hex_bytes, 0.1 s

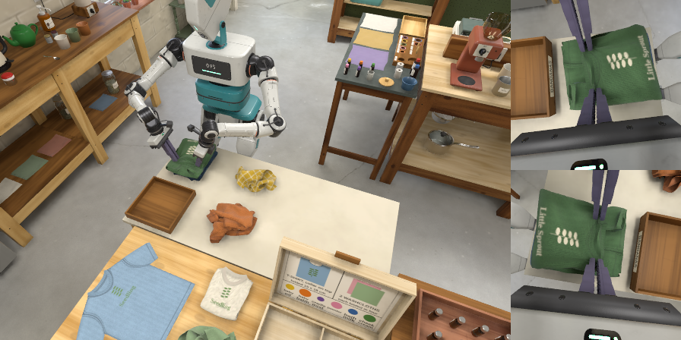R -388 1152 1047, 32 94 -11, -34 0 -94, 6. L -270 1151 1014, -32 94 11, 33 0 94, 5. Base. Camera 2018, 0 76 64, 100 0 0

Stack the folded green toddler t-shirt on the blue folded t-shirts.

800800800800800800FB4800800800800800800F52800800800
